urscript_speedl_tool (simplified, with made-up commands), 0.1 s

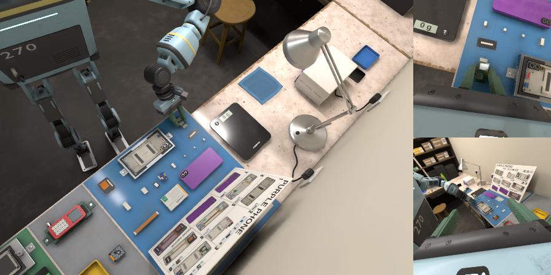R -478 631 222, 94 27 21, 21 2 -98, 110. L 18 1007 497, 40 84 -36, -68 1 -73, 30. Base. Camera 1027, 11 91 39, 99 -12 0

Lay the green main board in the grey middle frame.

right: speedl(in_tool([0.000, 0.000, 0.000, 0.00, 0.00, 0.00]), a=5)
right: rq_move(0)
left: speedl(in_tool([0.031, 0.007, -0.051, 0.00, 0.00, 0.00]), a=5)
left: rq_move(189)
set_base([0.000, 0.000, 0.00])
